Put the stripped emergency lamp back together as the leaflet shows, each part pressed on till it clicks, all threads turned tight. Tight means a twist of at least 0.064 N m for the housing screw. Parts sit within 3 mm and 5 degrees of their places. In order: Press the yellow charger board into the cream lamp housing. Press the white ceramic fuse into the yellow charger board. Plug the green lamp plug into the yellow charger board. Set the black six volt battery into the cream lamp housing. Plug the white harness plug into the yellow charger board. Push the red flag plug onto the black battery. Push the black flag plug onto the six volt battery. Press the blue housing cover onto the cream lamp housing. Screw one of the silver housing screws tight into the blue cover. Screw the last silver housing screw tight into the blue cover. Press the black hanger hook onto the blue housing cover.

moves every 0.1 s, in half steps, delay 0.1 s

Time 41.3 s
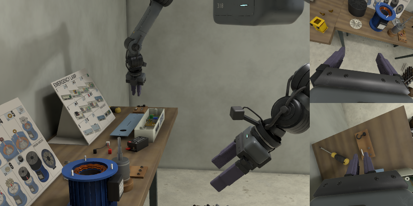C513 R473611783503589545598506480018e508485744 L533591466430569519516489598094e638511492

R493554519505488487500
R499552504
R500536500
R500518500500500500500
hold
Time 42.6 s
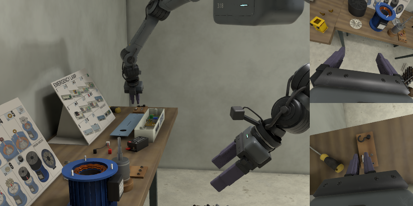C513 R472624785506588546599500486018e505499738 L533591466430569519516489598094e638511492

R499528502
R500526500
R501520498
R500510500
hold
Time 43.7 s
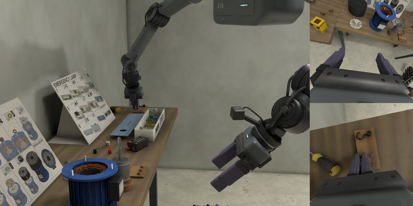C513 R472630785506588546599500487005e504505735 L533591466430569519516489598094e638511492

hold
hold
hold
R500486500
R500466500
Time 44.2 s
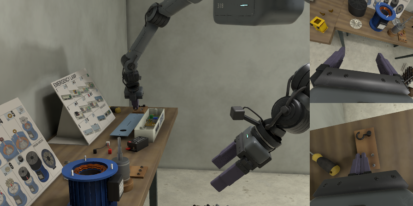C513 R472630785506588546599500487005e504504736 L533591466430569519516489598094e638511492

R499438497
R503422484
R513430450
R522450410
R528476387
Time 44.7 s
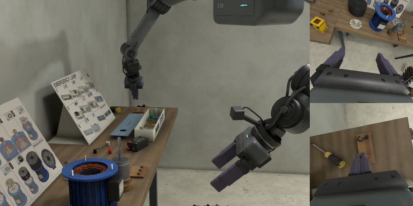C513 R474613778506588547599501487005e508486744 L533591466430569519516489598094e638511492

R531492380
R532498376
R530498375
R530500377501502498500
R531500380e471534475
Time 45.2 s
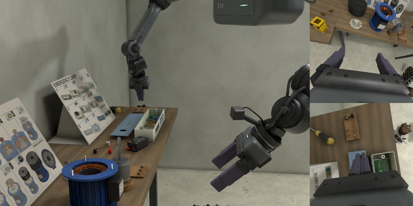C513 R482610744506588546599501486005e506488742 L533591466430569519516489598094e638511492

R530500381500502500500e468538470
R526502388
R524520413
R515536439
R508540471
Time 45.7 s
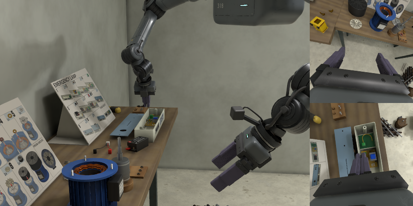C513 R489613716506588547599501485005e498500733 L533591466430569519516490598094e638511492

R505534493
R501520503
hold
hold
hold
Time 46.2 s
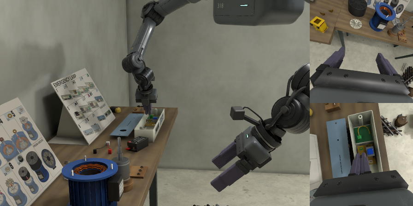C513 R490619714507588547599500485005e498504731 L533591466430569519516489598094e638511492

hold
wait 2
R500512500
R499526502498500499500
R500538500
R500540500
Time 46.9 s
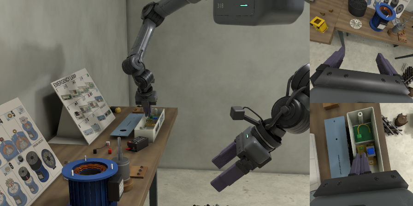C513 R490624715507589546599500485005e498506730 L533591466430569519516489598094e638511492

R500532500500498500500
R500522500
R500512500
hold
hold
R500510500
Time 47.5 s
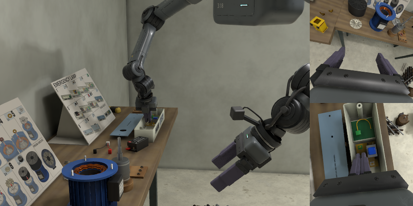C513 R490628714507588546599500486005e498509728 L533591466430569519516489598094e638511492

R500516500
R500516500
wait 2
R500506500
R500502500499500502510
R500500500499500502508
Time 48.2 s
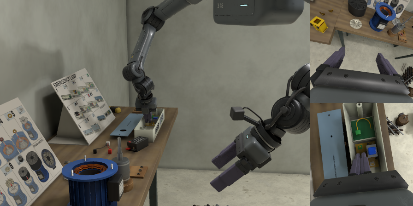C513 R490629714507588546599500486005e498510727 L533591466430569519516489598094e638511492

hold
hold
hold
hold
R500486500
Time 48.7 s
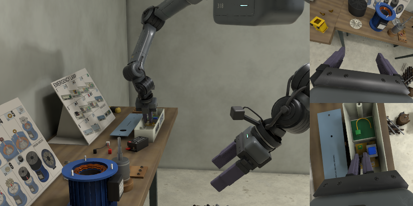C513 R490629714506589546599500486013e498509728 L533591466430569519516489598094e638511492

R499472502498500499500
R500454513491500501500
R504446525482500502510
R511460548467502503500
R515482562451502506500
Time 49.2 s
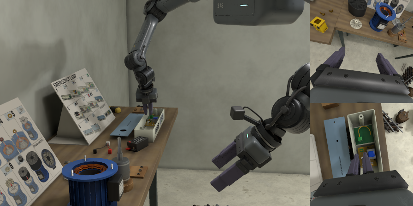C513 R491619720505594533599500485013e504493740 L533591466430569519516489598094e638511492

R512494563451500508500
R507500553457498508500
R503506533468498506500
R502510520484500503500
R499510508493500502500
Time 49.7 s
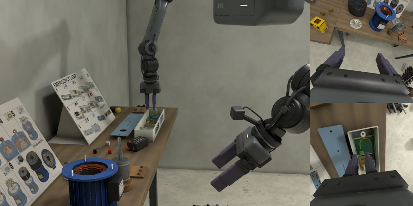C513 R493619732500600501599500486023e512478747 L533591466430569519516489598094e638511492

hold
hold
hold
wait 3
R503508499500504500500
R503518499500508500500
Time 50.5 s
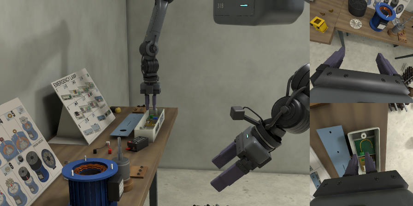C513 R493620732500600500599500485023e512479747 L533591466430569519516489598094e638511492

R503524499500508500500
R501526498500506500500
R500526500
R501522498500502500500
hold
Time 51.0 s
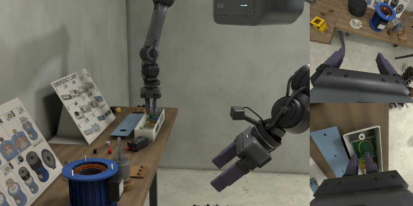C513 R493626732500600500598500480023e510485746 L533591466430569519516489598094e638511492

R500502500
R499500502500500500477
hold
hold
hold
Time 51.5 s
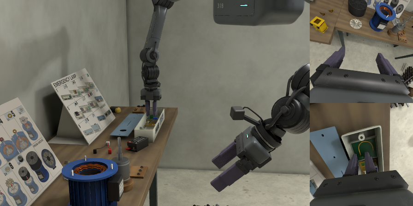C513 R493627732500600500598500480023e510485746 L533591466430569519516489598094e638511492

hold
hold
hold
hold
R500486500
R499476496500498500500
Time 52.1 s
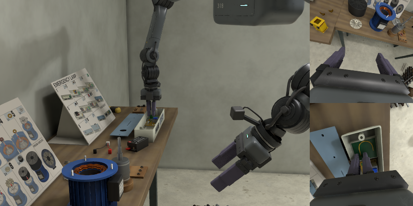C513 R493626732500600500598500480013e511484746 L533591466430569519516490598094e638511492

R493482477500496500500
R490492456500494500500
R490498454500492500500
R492500468
R495500484500498500500
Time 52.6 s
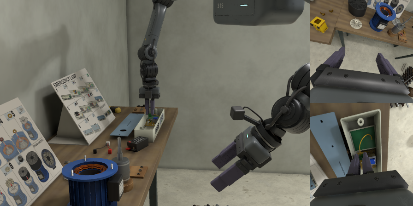C513 R491624723500600500599500485013e510484746 L533591466430569519516490598094e638511492

hold
hold
hold
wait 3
R501508498
R501516498
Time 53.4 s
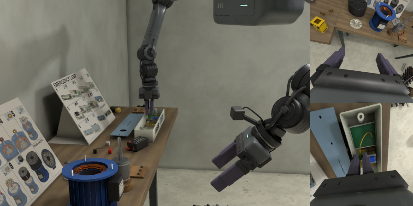C513 R491624723500600500599500485013e510485745 L533591466430569519516489598094e638511492

R500518500
R500514500
R500510500
hold
hold
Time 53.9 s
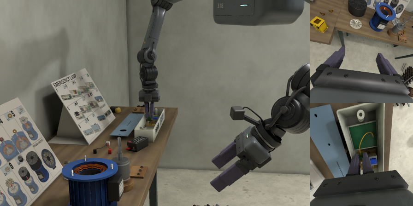C513 R491627722500600500599500485013e509487745 L533591466430569519516489598094e638511492

R500508500
R500512500
R500514500500498500500
R500516500
hold
hold
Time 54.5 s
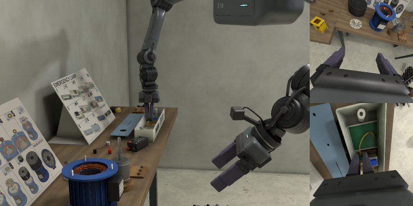C513 R491628722500600500599500486013e509488744 L533591466430569519516489598094e638511492

R500506500
R500502500500502500510
R500500500500502500504
hold
hold
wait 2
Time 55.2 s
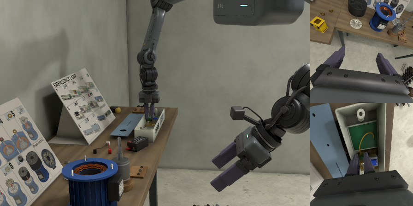C513 R491628722500600500599500485017e509488744 L533591466430569519516489598094e638511492

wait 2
R500486500
R500468500500498500500
R499442497501494503500
R498426487501486504540
R492434461503462510540
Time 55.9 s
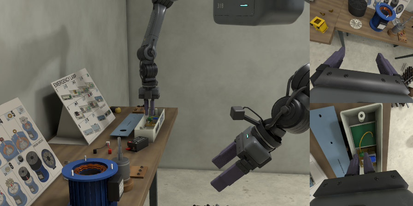C513 R491619722499600500599501488017e511478747 L533591466430569519516489598094e638511492

R486454436507438515540
R485476421511422518540
R484490416514416520539
R485496414519414519500
R484498412519414517500
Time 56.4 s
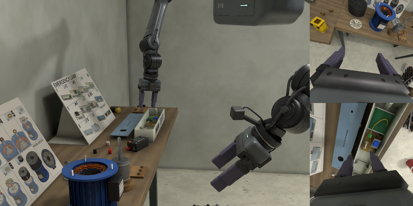C513 R488610703482598503585514552065e510481746 L533591466430569519516489598094e638511492

R485498410518414515500
R486496411519414511500
R487496409519412507500e471542473
R487498409516412503500e470538471
R487498409510414501500
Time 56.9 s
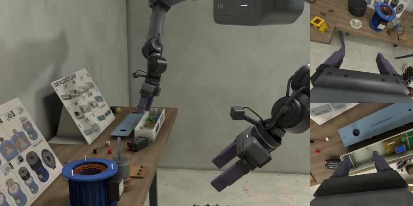C513 R484609678470595499517506598068e504493740 L533591466430569519516490598094e638511492

R493498411509414499500
R491498408504414499500
R491498408500414500500
R494500413497418501500
R494504420496424505500
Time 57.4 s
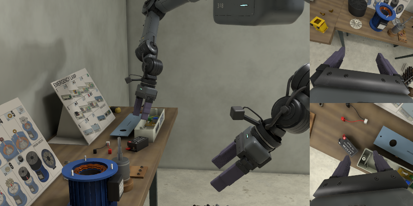C513 R482609653477595481440501580068e497501732 L533591466430569519516490598094e638511492

R494518437496438505500
R497530454496456505500
R500534477499478504500
R500532494499494502500
R500518500
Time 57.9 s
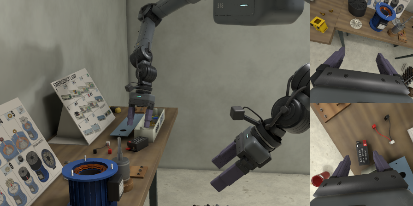C513 R481615640483594471412500548068e494508725 L533591466430569519516490598094e638511492

hold
hold
hold
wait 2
R497512501
R497524501500502500500
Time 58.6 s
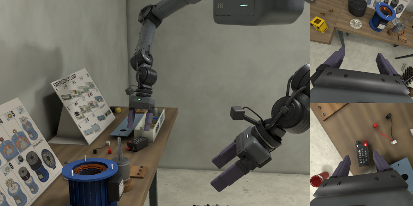C513 R481617640483594470412500548068e495508725 L533591466430569519516489598094e638511492

R498532499500504500500
R496536499500504500500
R496534501e495514484
R499530502500502500500
R498524499
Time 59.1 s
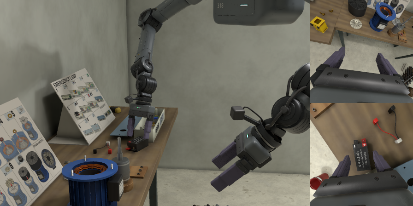C513 R480626640483594471414500551068e494513721 L533591466430569519516490598094e638511492

R500520500
R500512500
hold
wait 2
R499500502500500500460
R499500502500500500460
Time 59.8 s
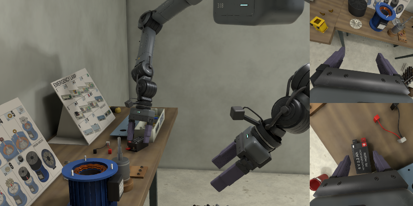C513 R480629640483594470414500551068e494514720 L533591466430569519516489598094e638511492

R500500500500500500460
hold
hold
R500500500500500500460
R500500500500500500460
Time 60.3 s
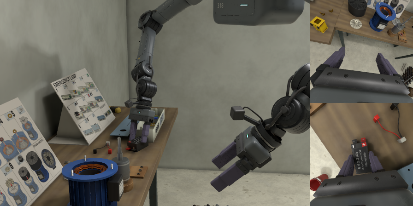C513 R480629640482594470414500551046e494514720 L533591466430569519516489598094e638511492

R500500500500500500490
R500500500500500500490
R500500500500500500490
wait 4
R500486500
R500470500
R498440499500502500500
R497418503500508500500
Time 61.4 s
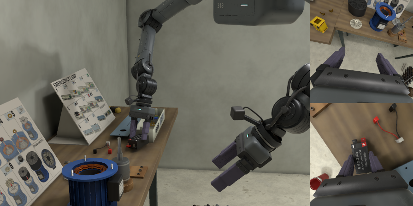C513 R480623640483594471414500551046e494511723 L533591466430569519516489598094e638511492

R497424514500530500500
R502442526500552500500
R505464529500562500500
R502476530500564500500
R502486532499566502500
